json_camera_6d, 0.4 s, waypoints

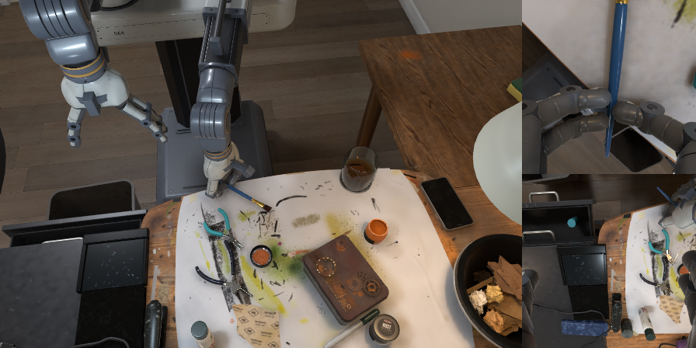R -246 -66 691, 1 56 83, 99 -11 6, 126, tips 0 -75 146, 12 74 147, -12 74 147. L -81 26 955, 5 51 86, -54 74 -41, 2, tips 0 12 129, 12 -7 130, -12 -7 130. Camera 806, -1 -56 -83
{"right": {"position": [-0.246, -0.066, 0.691], "rotation": [-0.126, -0.822, 0.555, 0.992, -0.112, 0.059], "gripper": 0.126, "thumb": [0.000, -0.075, 0.146], "index": [0.012, 0.074, 0.147], "middle": [-0.012, 0.074, 0.147]}, "left": {"position": [-0.081, 0.026, 0.955], "rotation": [0.842, 0.439, -0.313, -0.537, 0.737, -0.411], "gripper": 0.002, "thumb": [0.000, 0.012, 0.129], "index": [0.012, -0.007, 0.130], "middle": [-0.012, -0.007, 0.130]}}

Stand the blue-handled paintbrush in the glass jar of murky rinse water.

{"right": {"position": [-0.246, -0.066, 0.690], "rotation": [-0.126, -0.822, 0.556, 0.992, -0.112, 0.059], "gripper": 0.126, "thumb": [0.000, -0.075, 0.146], "index": [0.012, 0.074, 0.147], "middle": [-0.012, 0.074, 0.147]}, "left": {"position": [-0.079, 0.007, 0.926], "rotation": [0.847, 0.440, -0.298, -0.530, 0.739, -0.416], "gripper": 0.000, "thumb": [0.000, 0.008, 0.128], "index": [0.012, -0.004, 0.129], "middle": [-0.012, -0.003, 0.129]}}
